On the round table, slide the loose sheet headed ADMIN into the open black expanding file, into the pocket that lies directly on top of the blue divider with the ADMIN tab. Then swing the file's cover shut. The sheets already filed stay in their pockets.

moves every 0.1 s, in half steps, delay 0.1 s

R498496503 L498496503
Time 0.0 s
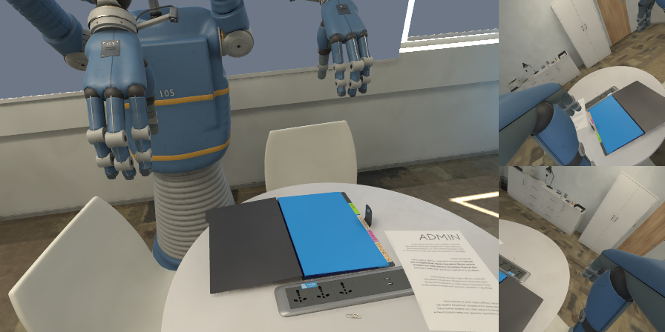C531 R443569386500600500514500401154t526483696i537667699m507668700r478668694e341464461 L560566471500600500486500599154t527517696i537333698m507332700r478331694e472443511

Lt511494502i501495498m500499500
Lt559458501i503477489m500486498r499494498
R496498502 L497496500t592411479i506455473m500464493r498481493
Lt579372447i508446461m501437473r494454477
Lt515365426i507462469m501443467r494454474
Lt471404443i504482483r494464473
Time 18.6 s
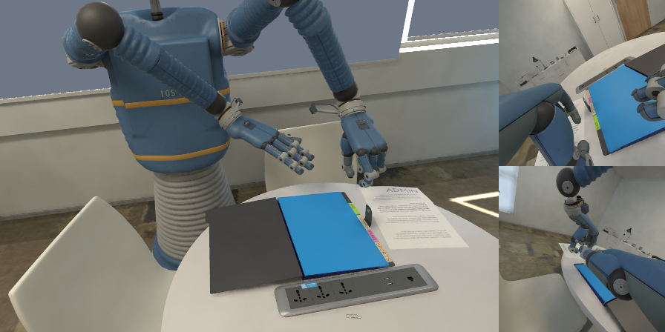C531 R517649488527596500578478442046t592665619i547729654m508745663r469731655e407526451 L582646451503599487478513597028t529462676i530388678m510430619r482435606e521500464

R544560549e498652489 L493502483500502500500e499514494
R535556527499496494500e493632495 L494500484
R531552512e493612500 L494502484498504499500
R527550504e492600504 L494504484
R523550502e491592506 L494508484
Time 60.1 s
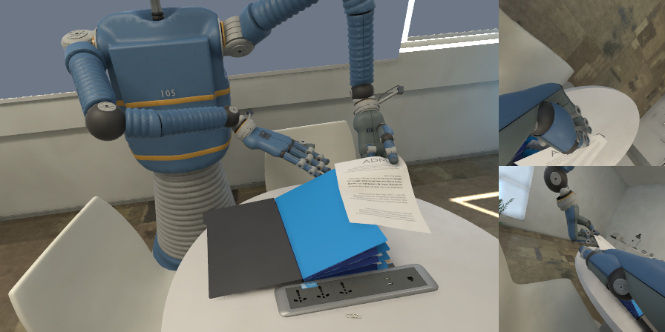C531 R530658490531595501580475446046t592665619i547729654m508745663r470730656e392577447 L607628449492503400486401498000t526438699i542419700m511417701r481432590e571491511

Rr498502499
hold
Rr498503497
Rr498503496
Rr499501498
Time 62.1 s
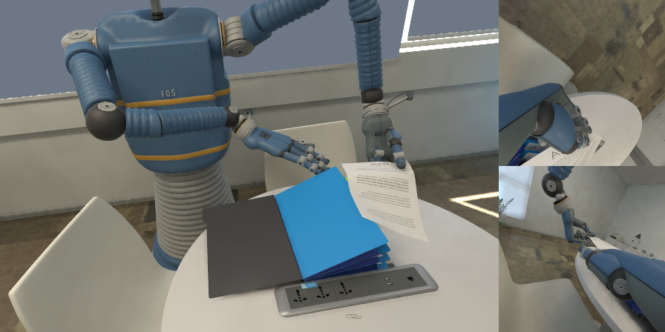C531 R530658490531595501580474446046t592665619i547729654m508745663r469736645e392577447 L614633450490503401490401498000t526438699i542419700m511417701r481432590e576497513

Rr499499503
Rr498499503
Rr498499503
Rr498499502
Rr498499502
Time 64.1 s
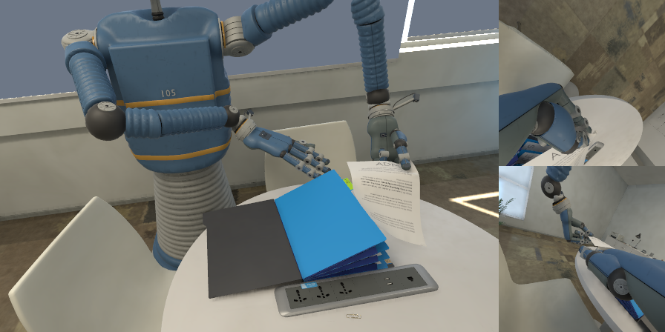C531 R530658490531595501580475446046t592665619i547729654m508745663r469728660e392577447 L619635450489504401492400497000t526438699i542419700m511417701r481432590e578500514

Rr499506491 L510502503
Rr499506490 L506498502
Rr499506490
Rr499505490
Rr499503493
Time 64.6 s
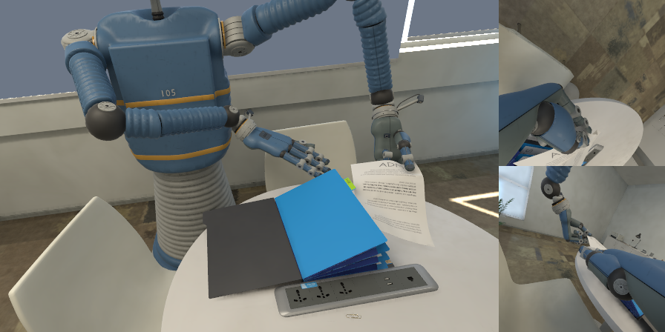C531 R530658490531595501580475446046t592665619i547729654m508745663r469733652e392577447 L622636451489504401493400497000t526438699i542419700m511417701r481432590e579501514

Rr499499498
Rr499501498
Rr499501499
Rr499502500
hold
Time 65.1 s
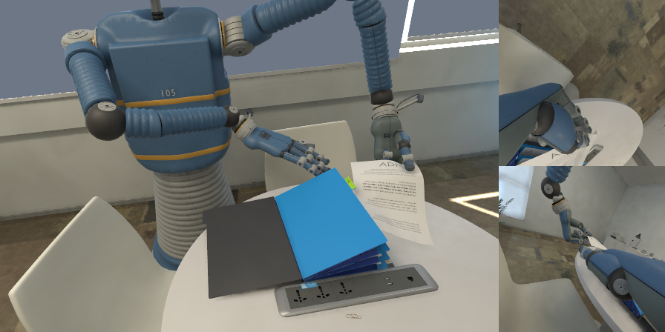C531 R530658490531595501580475446046t592665619i547729654m508745663r469733649e392577447 L621636451489504401493400497000t526438699i542419700m511417701r481432590e578501514

Rr499500501
Rr499500501
Rr499500501
Rr498500501
Rr498503498
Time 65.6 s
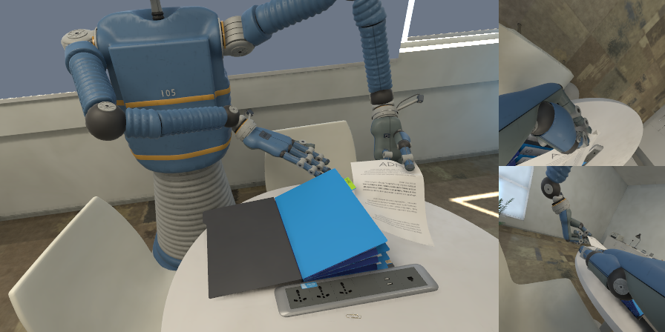C531 R530658490531595501580475446046t592665619i547729654m508745663r470732653e392577447 L621636451489504401493400497000t526438699i542419700m511417701r481432590e578501514

Rr498502499 L496496499
Rr499500501 L491496499
L485496497498498499500
Rr499500500 L479496495
L477496494
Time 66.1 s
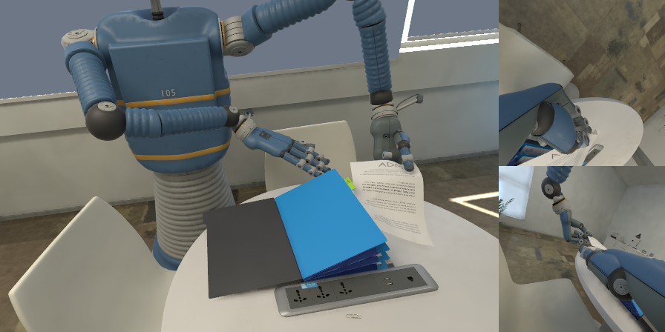C531 R530658490531595501580475446046t592665619i547729654m508745663r469731656e392577447 L620636450489504401493400497000t526438699i542419700m511417701r481432590e578501514

Rr498502497 L475496494498496499500
L473494493500494497500
Rr498501498 L471492492498492496500
L470492491499492494500
L471492492499492494500
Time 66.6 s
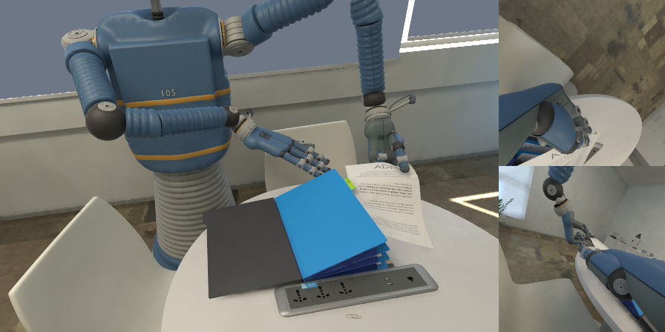C531 R530658490531595501580475446046t592665619i547729654m508745663r469731655e392577447 L616636448494503400491400498000t526438699i542419700m511417701r481432590e577498513

Rr499501499 L471492492501492496500
L470492493501492496500e488498482
L469492495500492497500
L470492498500492497500
L470492498500492497500
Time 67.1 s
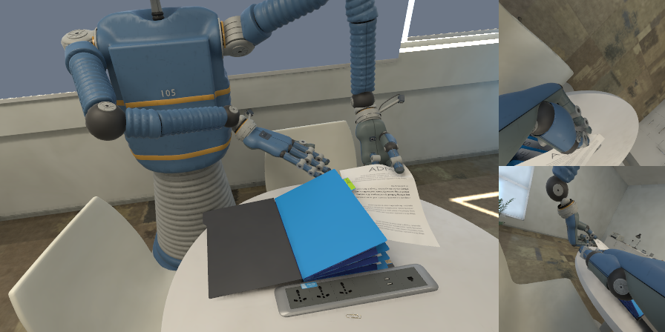C531 R530658490531595501580475446046t592665619i547729654m508745663r470731656e392577447 L610635447500503400487401497000t526438699i542419700m511417701r481432590e574496511

L470492498501492496500
L474494499501494496500
Rr498502498 L478494499500494497500
L487494501
hold
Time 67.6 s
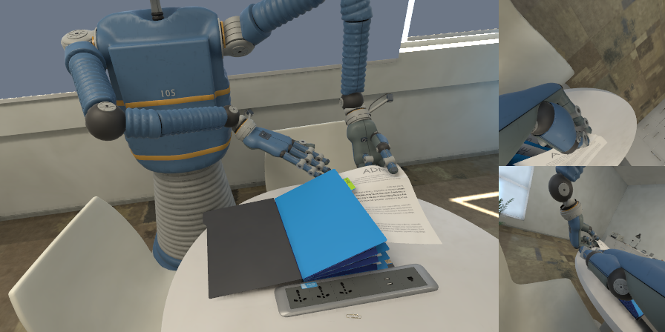C531 R530658490531595501580475446046t592665619i547729654m508745663r469731655e392577447 L605635446506503400485401496000t526438699i542420700m511417701r481432590e572494508

Rr499501498 L496496502
Rr499502497
Rr499501498
hold
hold
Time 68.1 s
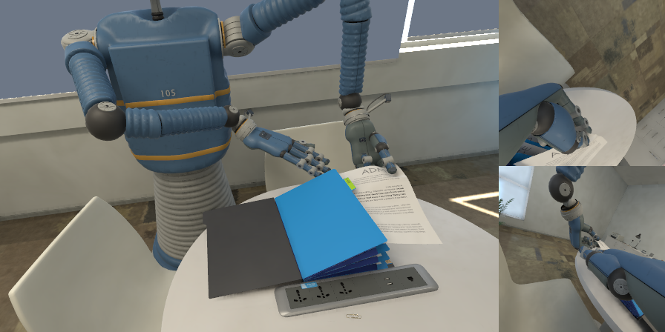C531 R530658490531595501580475446046t592665619i547729654m508745663r469731655e392577447 L605635446506503400485401496000t526438699i542420700m511417701r481432590e572495508

hold
L493496503
L487496501501498498500
L477496498501494496500
L470496498501492496500
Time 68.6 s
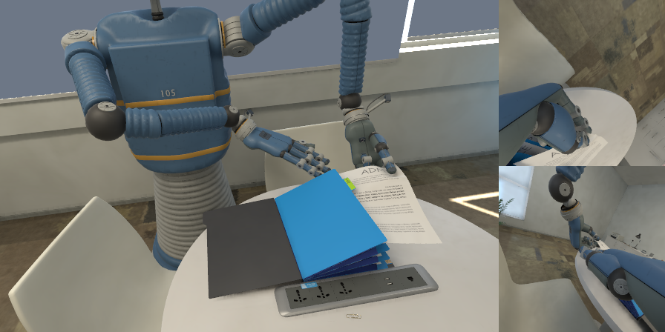C531 R530658490531595501580475446046t592665619i547729654m508745663r469731655e392577447 L604635446507503400484401496000t526438699i542420700m511417701r481432590e571494507

L464498499501492496500
L463500503500494497500
L462500505500494497500
L461502506501496498500
L461502506
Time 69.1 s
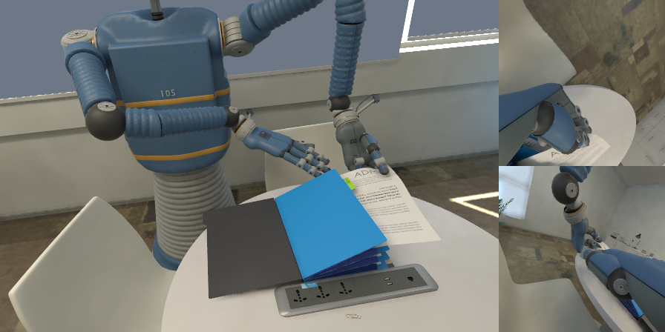C531 R530658490531595501580475446046t592665619i547729654m508745663r469731655e392577447 L598635446513503401482402494000t526438699i542420700m511417701r481432590e569495503

L461502506503498500500
L463502508503498500500
L463502508504498498500
Rr498502499 L471502506504498498500
L475500504503498500500
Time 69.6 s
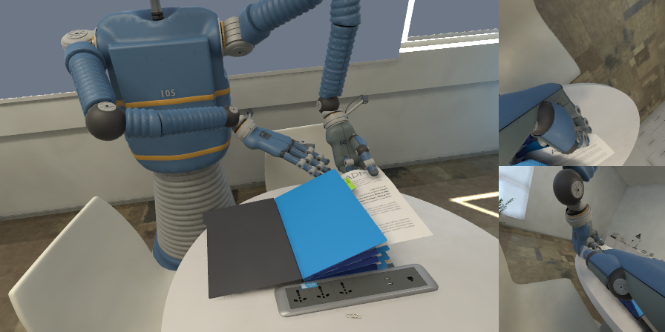C531 R530658490531595501580475446046t592665619i547729654m508745663r470731655e392577447 L590637447515506401481402491000t526438699i542420700m511417701r481432590e566495499

hold
Rr499498502 L492498501
Rr499497503
hold
Rr499502497
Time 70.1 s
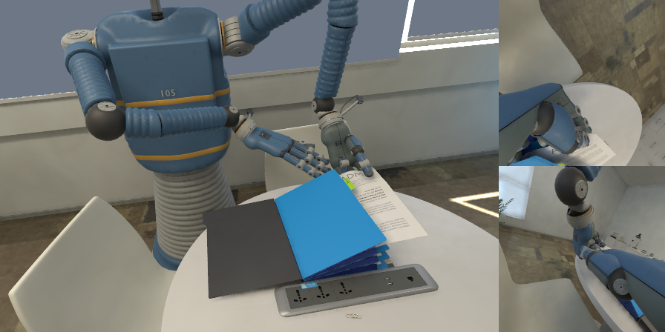C531 R530658490530595501580475446046t592665619i547729654m508745663r469729659e392577447 L588637447516507401481402490000t526438699i542420700m511417701r481432590e566495498

Rr498503495
Rr498504495
Rr498504494
Rr499504496
hold
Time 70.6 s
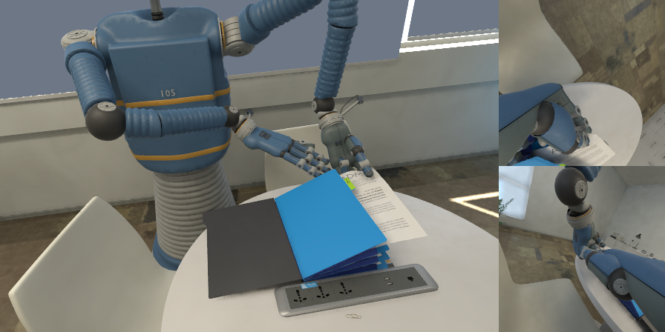C531 R530658490531595501580475446046t592665619i547729654m508745663r469731654e392577447 L588637447515507401481402490000t526438699i542420700m511417701r481432590e566495499

hold
hold
Rr498502498
hold
Rr498502497 Lt501490497i499502499m500504498r500500501
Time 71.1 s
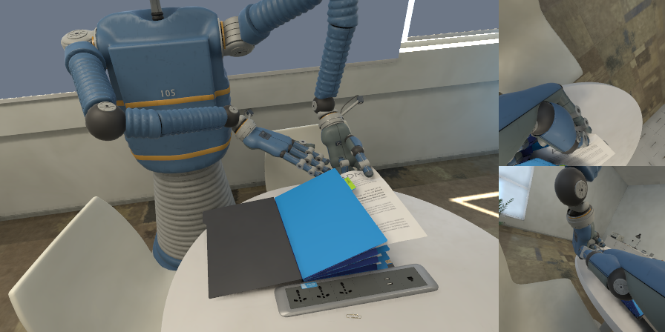C531 R530658490531595501580475446046t592665619i547729654m508745663r469734653e392577447 L588637447515507401481402490000t526438699i542420700m511417701r481432590e566495499

Lt501501499i501489502m500493499r500502507
Lt500514499i501481500m500483499r500504511
Rr499500499 Lt500519499i500479499m499483499r500502509
Rr499499501 Lt500516500i499485500m500484500r500501509
Rr499498502 Li499492499r500500507
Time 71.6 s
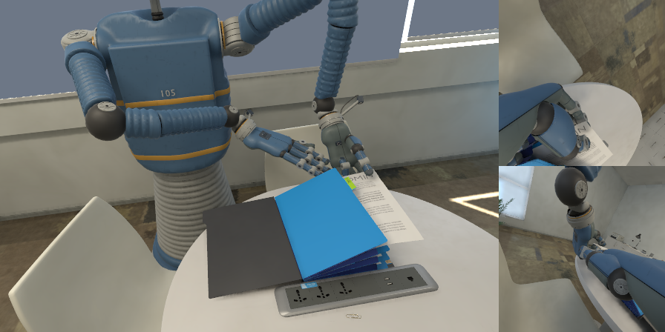C531 R530658490531595501580474446046t592665619i547729654m508745663r469733653e392577447 L588637447515507401481402490026t526452698i542400700m511401699r482435601e566495499

Rr499498501
Li500499499
Rr499500499
Rr498502499
Rr498502498
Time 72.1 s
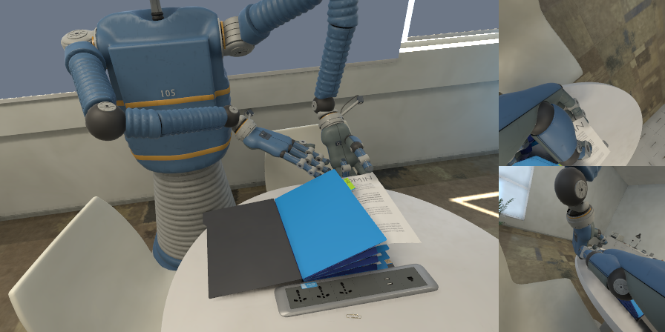C531 R530658490531595501580475446046t592665619i547729654m508745663r470729656e392577447 L588637447515507401481402490036t527456698i542395699m511394700r482435607e566495499

Rr498501499
Rr499501499
hold
Rr499500500
Rr499501499
Rr499502498 L501496508
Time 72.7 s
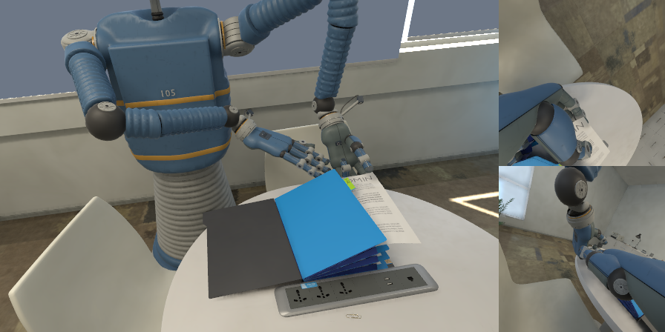C531 R530658490531595501580475446046t592665619i547729654m508745663r469729657e392577447 L588637447515507401481402490036t527456698i542395699m511394700r482435607e566495499

L507494515
L515494528
L523492541
Rr499502498 L529492548501500498500t500498500m500501500r500500499
L533490550504502498500t500495499i500501500m500502499r500500497
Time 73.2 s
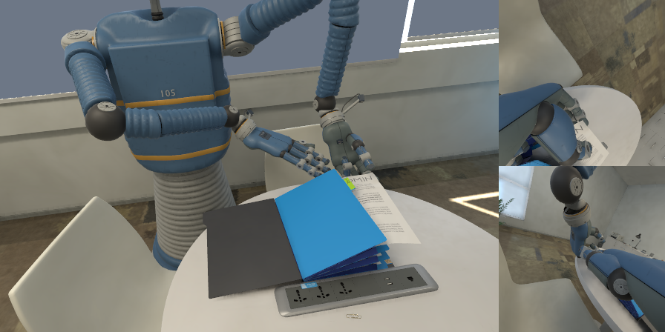C531 R530658490531595501580475446046t592665619i547729654m508745663r469731656e392577447 L591637452515507401481402490036t527456698i542395699m511394700r482435607e568495502

L534488542511510495500t500499500i500499500m500501500r500501500
Rr499501498 L535482530517518493500t500497500i500502500m500502500r500500499
Rr498502497 L536476518525526489500t500495499i500503499m500503499r500500495
Rr498501498 L539470511529530487500t500501500i500501500m500501500r500500501
R497496500 L531472508527526487500m500499501e461456489
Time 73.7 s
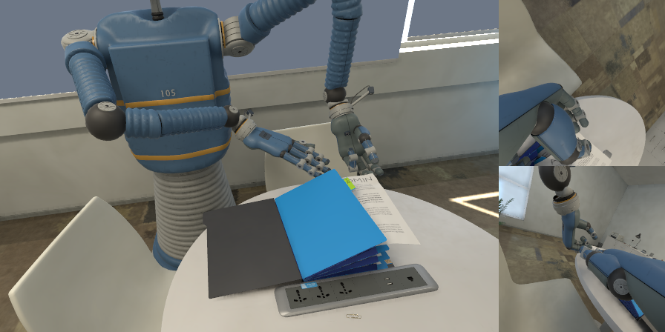C531 R530658490531595501580475446046t592665619i547729654m508745663r469732655e392577447 L598635459504517402476405482027t527450697i542397699m511398699r482435602e563487502

L521480505519516491500i500499501m500498501e490468520
L508490503e519480548
Le538490567
L499496502498498499500e544496573
Rr499502498 Le544500573
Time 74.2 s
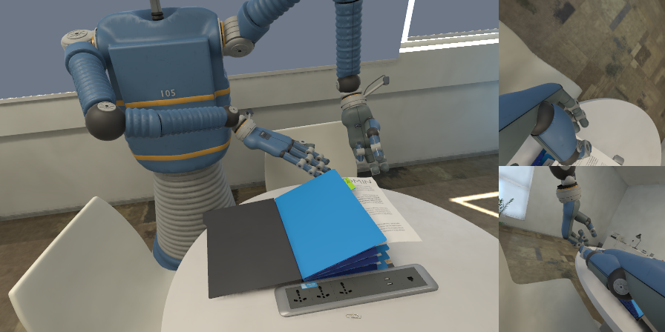C531 R530658490531595501580475446046t592665619i547729654m508745663r469731655e392577447 L601633460496528404469408475032t527454698i542396700m511396700r482436606e565480511

Le542500575
Le541504576
Rr499501499 Le540506575
L499494502503504500500t500495501i500506500m500506500e527504559
L510486503513514495500t500489501i500512500m500512500e501488526
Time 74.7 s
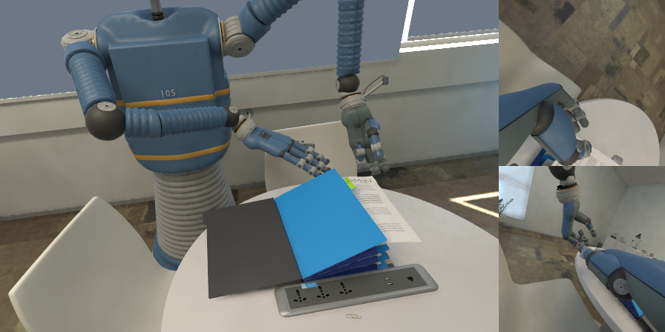C531 R529658490531595501580475446046t592665619i547729654m508745663r469732655e392577447 L601633460496527404469408475032t527454698i542396700m511396700r482436607e572479527

L522480504524524490500t500488500i500512500m500512500e481472506
L529474501532530483500t500497499i500502499m500502499e469464495
L530474502534532480500t500499500i500502500m500502500e470466493
Rr498501499 L526476501535530478500t500499500i500502500m500501500e473472493
L527476500533530477500t500495499i499505499m500504499r500500498e477478494
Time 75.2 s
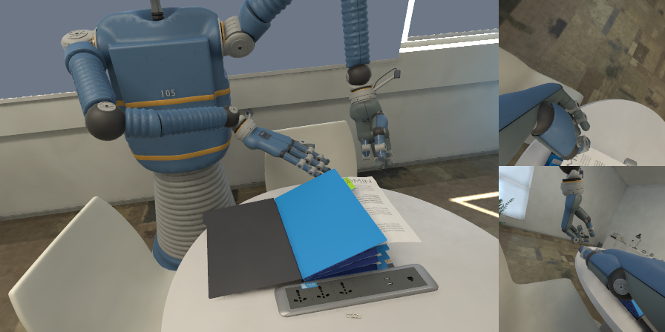C531 R529658490531595501580475446046t592665619i547729654m508745663r470732655e392577447 L605631461483546413456417465012t526445698i542407700m511407700r482436607e565471527

L527476497533530477500t500499500i500502500m500501500r500500499e465482460
L527478497532530476500t500499500i500501500m500501500r500500501e441488414
Rr498501498 L521478495532530476500t500496499i500501500m500501500r500500499e424496379
L515484496530530475500t500499500i500501500m499500500r500500501e419506373
Rr499501498 L512484494529530474500t500497499i500501499m500501499r500500499e424512386
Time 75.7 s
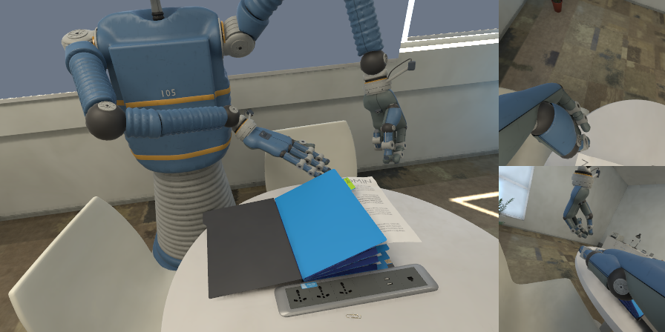C531 R530658490530595501580475446046t592665619i547729654m508745663r469731656e392577447 L611628461474569432435436459004t527440697i542411699m511409699r482436605e552466512

L513486495529530474500t500501501i500499500m500500501r500500501e428518397
L513486492529530474500e431522404
L510488493529530474500m500500501e436524415
L509488491525530471500e449520434
L509490491524530470500e466514458
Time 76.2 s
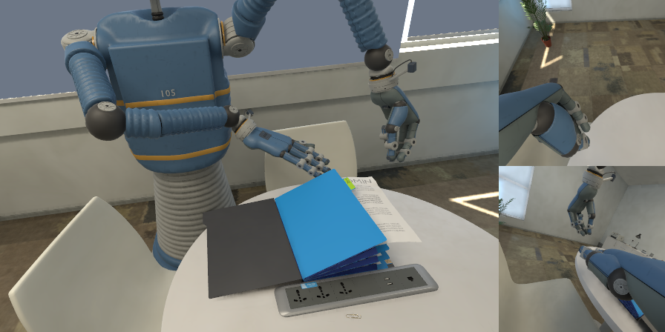C531 R529658490530595501580475446046t592665619i547729654m508745663r470731655e392577447 L614627461476586455416458465005t527441698i541410699m511409700r482436606e536468495

Rr498502498 L507492493522532469500e489506487
L506492492520532468500e513498512
L503494492519534470500e530496527
L503496492519534470500e542498535
L501498491517534470500e554504541
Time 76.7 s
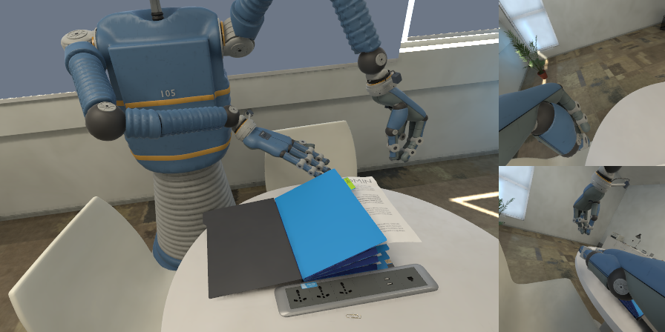C531 R530658490531595501580474446046t592665619i547729654m508745663r469732655e392577447 L617627460489596475403484482005t527441698i542410699m511409700r482436606e537465498

L500502490514534470500e562510544
L498500489510536473500
L497502490508538471500
Rr499501499 L497504490507540473500
L494506491504540473500
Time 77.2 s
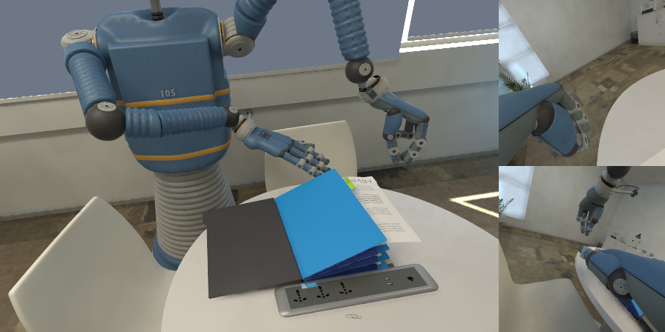C531 R529658490531595501580474446046t592665619i547729654m508745663r469732655e392577447 L618627458506599487401507508005t527441698i542410699m511409700r482436606e548466507

L494508488503540475500
Rr498500499 L493510490499542477500
L493512490496542478500
L491516491494544478500
L493516490492544480500
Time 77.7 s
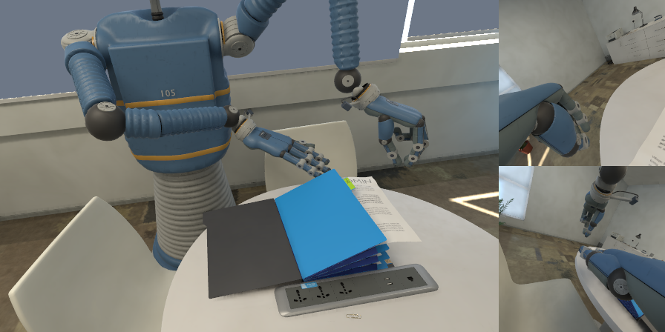C531 R529658490531595501580475446046t592665619i547729654m508745663r469730656e392577447 L618630455521597485411525538005t527441698i542410699m511409700r482436606e561473515

Rr499501499 L491518491491544481500
L491518491489544485500
L490520493487544488500
L491520491485546490500e577572575
Rr499502499 L491522491487546491500e571572573
